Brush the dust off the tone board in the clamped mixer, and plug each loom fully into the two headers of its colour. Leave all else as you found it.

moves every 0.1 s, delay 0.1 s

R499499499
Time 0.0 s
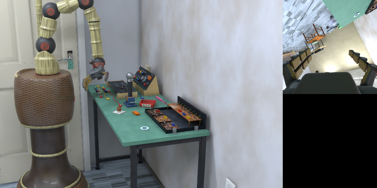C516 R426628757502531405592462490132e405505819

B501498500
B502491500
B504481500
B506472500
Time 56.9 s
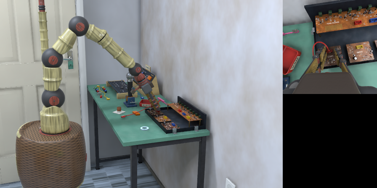C516 R521663751547588511521501402032e412536717

hold
R496492499499498502500
R492486498498496505500
R486482496496493508500
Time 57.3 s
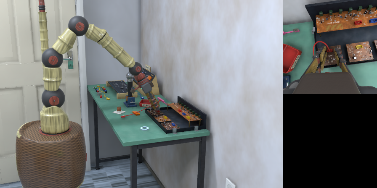C516 R520660751544589511524500403032e411535716

R478483494495491510500
R470485494494490512500
R464488493493489513500
R461491492493488513500
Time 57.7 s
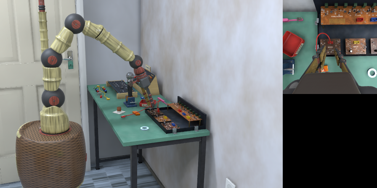C516 R509655749528596508538496407032e406532715

R459493492493488513500
R458494492492488514500
R457495492492488514500
R458496491492489514500
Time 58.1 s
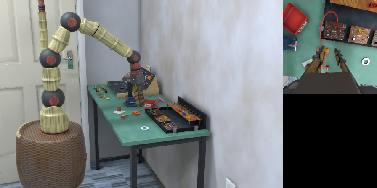C516 R492652746510600501554495416032e401530714

R461497491493489514500
R467502492493489513500
R474508494494490512500
R482512495495493509500
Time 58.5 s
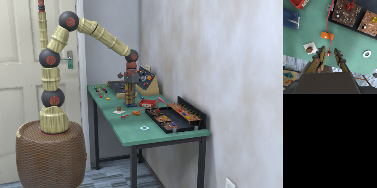C516 R478654743491599490568499426032e402530715

R490511497497496506500
R495507497498498503500
R498502498
hold
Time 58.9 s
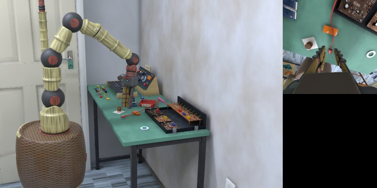C516 R476657742488598487569499428032e405531716

hold
R498505497500505500500
R497512495499510499500
R495517493498515498500
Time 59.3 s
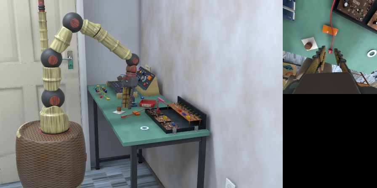C516 R476660741487598488562498422032e406532717

R495518492498516498500
R495518493498513498500
R497516494499509499500
R497512496499505499500
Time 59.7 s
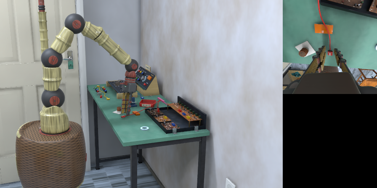C516 R474668739487598487548495412032e408533717

R497509497
hold
R498502499500500500468
hold
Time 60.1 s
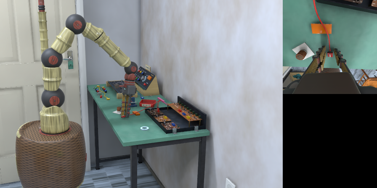C516 R474669738488598487547494412032e409534717

hold
hold
R499501498
hold
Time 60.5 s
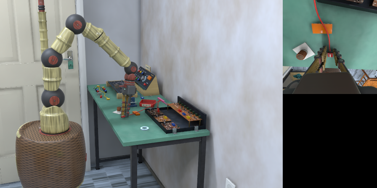C516 R474670738488598488547495412022e409534717

hold
hold
hold
hold
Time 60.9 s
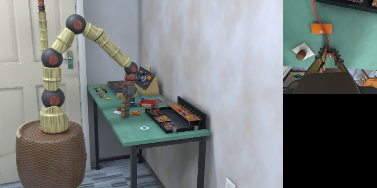C516 R474670738488598487547495412021e409534717

R499492498503498497500
R500484497507495493500
R503476496511493489500
R506474495512493488500
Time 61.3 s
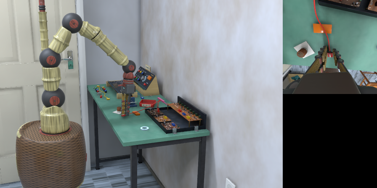C516 R474665738497600496552498415021e400531713

R508473495513493488500
R509475495512493489500
R511478494512492488500
R514482493512492488500
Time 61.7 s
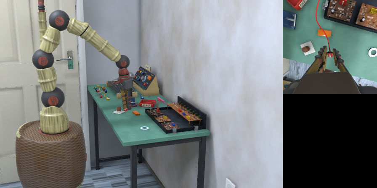C516 R478655736513598514561504421021e386528707

R517487491512493488500
R520492490512493488500
R521495490512492488500
R522495490512492488500e510504496
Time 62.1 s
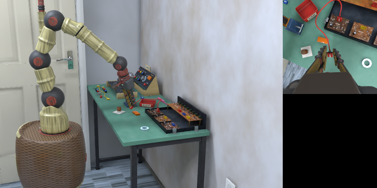C516 R488652733527589536571507430021e384529704

R521496490512493488500e515504495
R520499490512493487500
R516506492513492487500
R512514493513492487500
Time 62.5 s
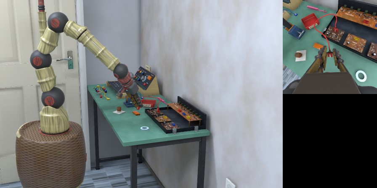C516 R495652730536578552578506438021e391532702

R510520494512493487500
R508523494512493488500
R507522495511493489500
R506521496510494490500
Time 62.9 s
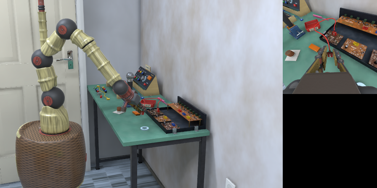C516 R499661727541561568585503447021e404541696

R503517497506496493500
R500514498
R498507498497500500500
R496505497494500504500
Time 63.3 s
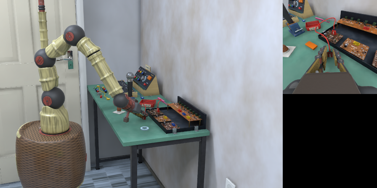C516 R501666726543554573586499450021e411546693

R495504496490500506500
R495504497488500508500
R496503500485500509500
R498503502484500511500
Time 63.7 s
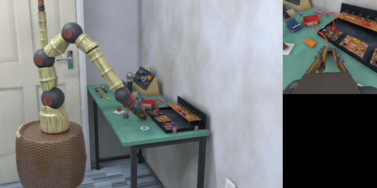C516 R500667725537568563586499450021e407542696

R498502503483500511500
R498502502483500510500
R498502502485500509500
R499501502488500507500
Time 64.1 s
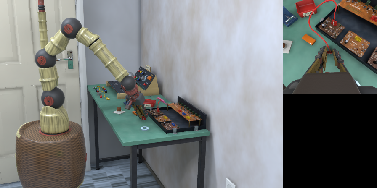C516 R501667726526585545586500450021e407537701

R499501502492500504500
R498501501497500502500
hold
hold
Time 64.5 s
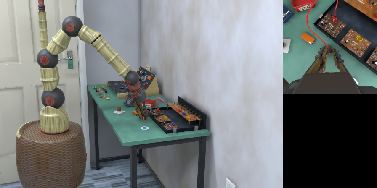C516 R501667726523589539587500450021e407536702

R499494500500503500500
R502486500500506500500
R510476500500509499500
R518472499500512499500
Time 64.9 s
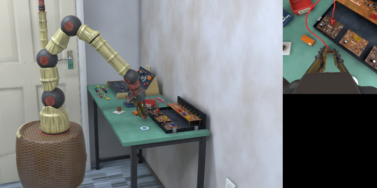C516 R503661726527589537581499442021e404534703

R528471499501515499500
R536474499501516499500
R541478500501517499500
R544481500501517498500
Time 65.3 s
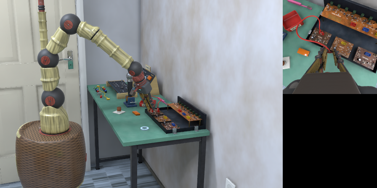C516 R516652726534588531568500427021e406533704

R544483499501517498500
R545483499501517498500
R545485500501517498500
R545488501501516497500
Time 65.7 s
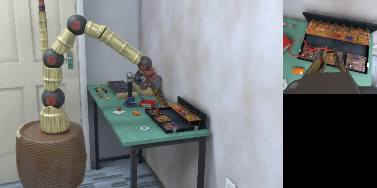C516 R535646726542588523548499412021e415534706

R541494503501514498500
R536498504501511498500
R527501504500507498500
R518502503500504499500
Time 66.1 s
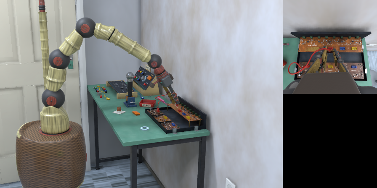C516 R552646728547587516533499406021e425538708

R508501501
R502500500
hold
hold
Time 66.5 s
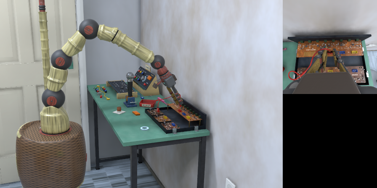C516 R553646729548587515532499405021e427539709

hold
hold
hold
R498504499
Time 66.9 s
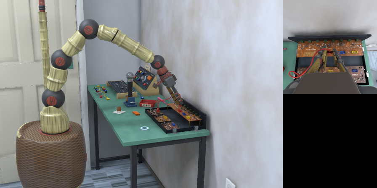C516 R553646729548587515532499405021e428540709

R498509499501500499500
R498512499
R498509499
R498505499
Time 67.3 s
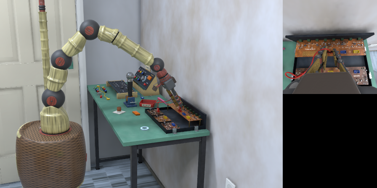C516 R553651729548586516532500405021e429541709

R499502499
R501502500
R502503500
R501503499
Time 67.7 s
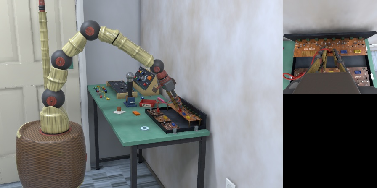C516 R554652729548586516532500405021e430541709

R499504499
R498507499
R497512499
R497517498
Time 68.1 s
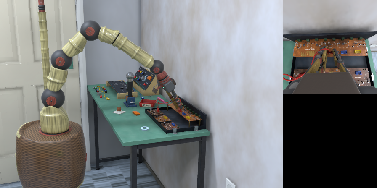C516 R553653729549586516532499405021e430542709

R497520498
R496518498
hold
hold
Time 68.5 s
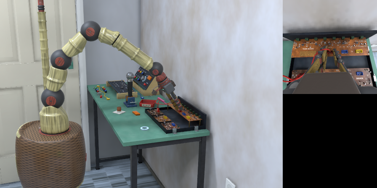C516 R553655729550585516532500405020e431542709

hold
R498506499
R500500499499500502513
R500499500
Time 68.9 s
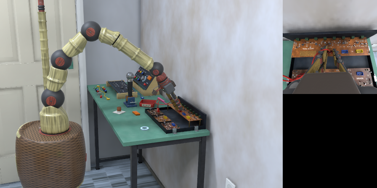C516 R553655729549586517532500405019e431542709

hold
hold
R499498499
hold
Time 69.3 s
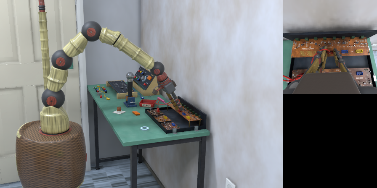C516 R554655729548586516532500405032e431542709

R499497500499500501500
R497490499498500504500
R496482498498501507500
R497484498498501505500
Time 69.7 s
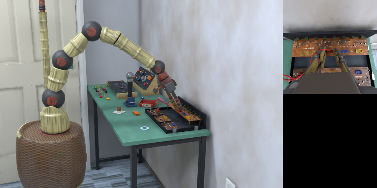C516 R553652729544589514532500405032e431542709

hold
R499499500500500501500
R500498499501500500480
hold
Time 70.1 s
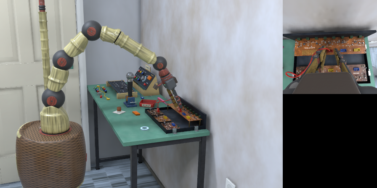C516 R553651729542590513531500405032e431541710

R499498499
hold
hold
hold
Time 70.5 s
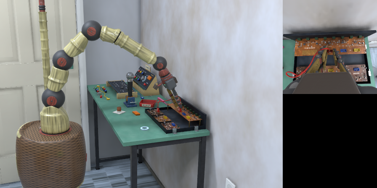C516 R553651729542590513531500405013e431541710

hold
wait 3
R499505499
R500511499
R500514499
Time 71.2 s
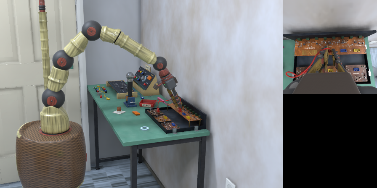C516 R553652729542590513531500405012e432542710

R499513500
R498513500
hold
hold
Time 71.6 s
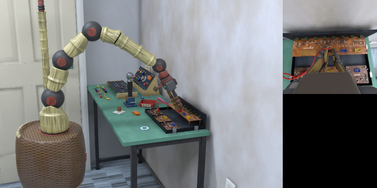C516 R553653728543589513531499405013e432542710

R498513501500500502497
R498512501500500502508
hold
R498511501
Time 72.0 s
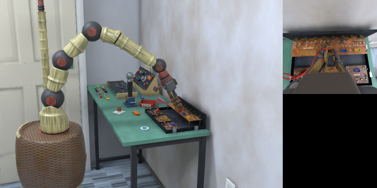C516 R553653728543589513531499405012e432543710

R499505501
R499498500501500502520
R500497500
hold
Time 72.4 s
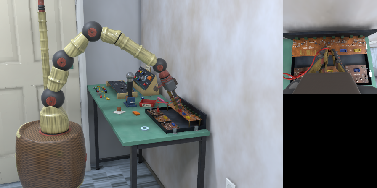C516 R553653728542590513531499405018e432543710

hold
hold
hold
hold
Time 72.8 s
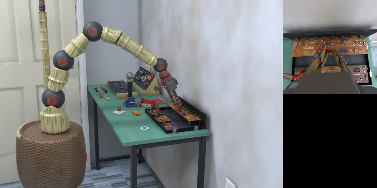C516 R553653728541590513531500405030e432542710

hold
R496489499
R493478498
R488465496499498500500
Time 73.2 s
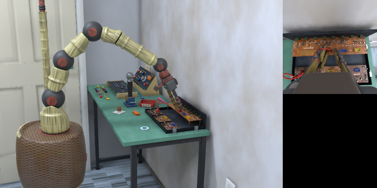C516 R553651728542590513531500405032e430541709

R484459496499496501500
R478457499498494501500
R471462504497492502500
R462473510495489503500
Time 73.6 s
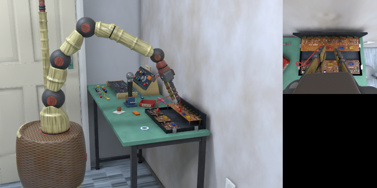C516 R545635728540591514537498407032e419534708

R456483516494487503500
R450492520494485504500
R447495522494485504500
R446498523494485504500
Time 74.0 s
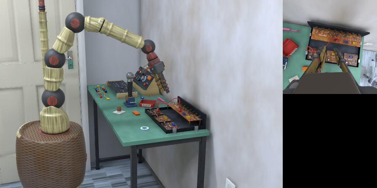C516 R527629735534593513554492416032e404529709

R446500524494485504500
R447502524495485504500
R447504525495486504500
R447505525494486504500
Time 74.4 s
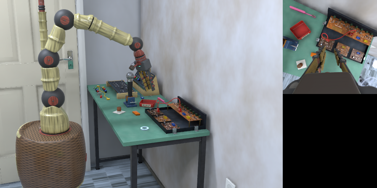C516 R505629744528595512570488430032e391527709

R447506526494485504500
R447507526495485505500
R448508526495485505500
R450508528494485504500
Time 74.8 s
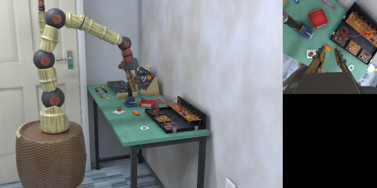C516 R481633756521598508585486449032e381526707

R453508532494485504500
R458508537495486504500
R463510541495486504500
R468511545495485504500
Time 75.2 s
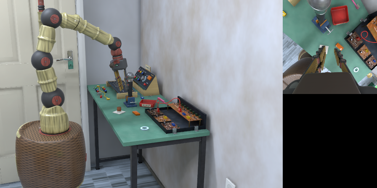C516 R464636771516599503594486469032e380526708

R471511549495485505500
R473511550495485504500
R473512551495485504500
R473512550495485504500
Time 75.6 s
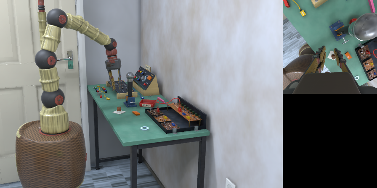C516 R455640788512599498599488488032e387527719

R473512551495485504500
R473512550495486504500
R474512550495486504500
R475513550495486503500
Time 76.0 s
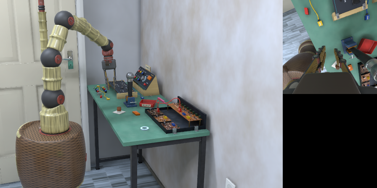C516 R443646812507599490599494512032e392532736

R477515549495486503500
R482517545496487503500
R487519540497490503500
R492518530499494502500
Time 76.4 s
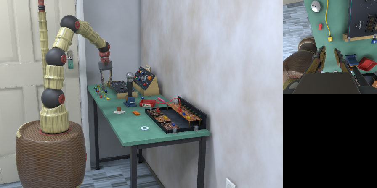C516 R436652829506599484596498528032e395540754

R495514521500496501500
R498507510
hold
hold
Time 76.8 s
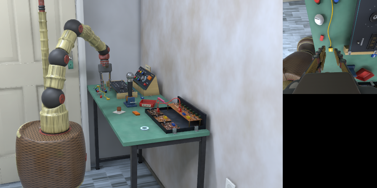C516 R434657837506598483595500532032e396543760

hold
R500506498
R501514497
R502521496
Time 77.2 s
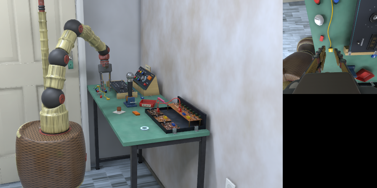C516 R435660836506599484595500532032e397544761

R503521495500501500500
R502518495
R501514496
R500510497
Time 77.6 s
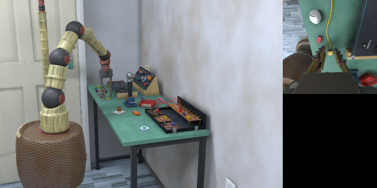C516 R436667835505598484595500532032e398546763

R500507497
R500503498
hold
R500503498500500499468
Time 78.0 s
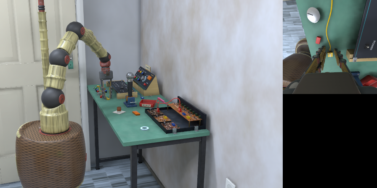C516 R436669835505599484595500532033e399547763

hold
R499503498499500499500
hold
R501503499
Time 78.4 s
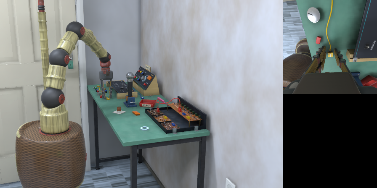C516 R435669834504599484595501532023e399547763

hold
hold
hold
hold
